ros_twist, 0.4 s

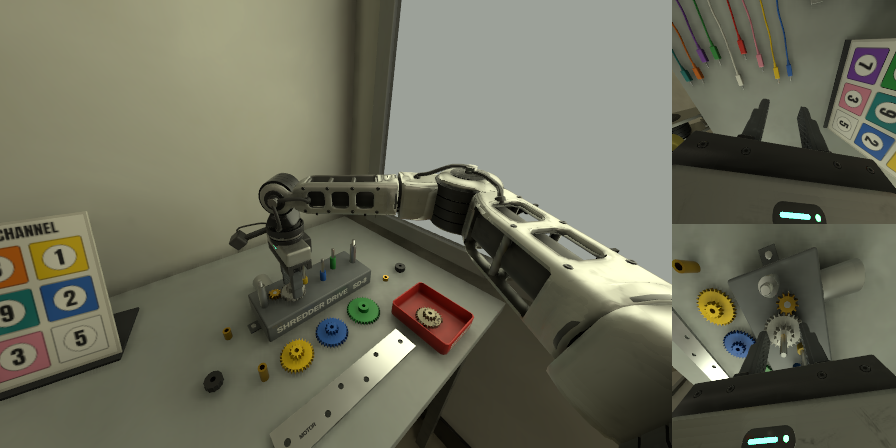R 493 -116 71, 0 0 -100, 99 13 0, 42. L 382 366 182, 0 1 -100, 98 -21 0, 40. Base. Camera 122 -40 414, 79 -39 -47, -44 -90 0

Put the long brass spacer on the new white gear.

right_twist: {linear: {x: 0.000, y: 0.000, z: 0.044}, angular: {x: 0.00, y: 0.00, z: 0.00}}
right_gripper: {position: 0.042}
left_twist: {linear: {x: 0.000, y: 0.000, z: 0.000}, angular: {x: 0.00, y: 0.00, z: 0.00}}
left_gripper: {position: 0.040}
cmd_vel: {linear: {x: 0.000, y: 0.000}, angular: {z: 0.000}}
